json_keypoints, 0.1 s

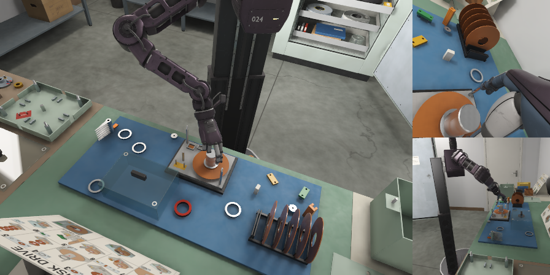R 403 -203 123, 1 0 -100, 97 25 1, 81, tips 13 -10 103, 20 88 105, 6 89 105, -9 34 56, -18 32 53. Base. Camera 944 -337 799, -66 13 -74, 14 99 5
{"arm": {"points": [402.1, -202.4, 243.5, 354.7, -215.2, 123.0, 452.1, -189.9, 124.0], "thumb": [12.6, -10.2, 103.2], "index": [19.7, 87.7, 104.8], "middle": [5.6, 89.5, 105.4], "ring": [-9.0, 33.8, 56.4], "little": [-18.4, 32.3, 52.6]}, "base": [0.0, 0.0, 0.000]}

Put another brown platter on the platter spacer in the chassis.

{"arm": {"points": [407.5, -196.4, 253.1, 370.0, -209.2, 132.4, 450.5, -186.0, 134.0], "thumb": [12.6, 2.8, 104.7], "index": [19.7, 76.0, 105.7], "middle": [5.7, 77.4, 105.4], "ring": [-8.7, 33.6, 55.7], "little": [-17.4, 32.7, 50.1]}, "base": [0.0, 0.1, 0.000]}
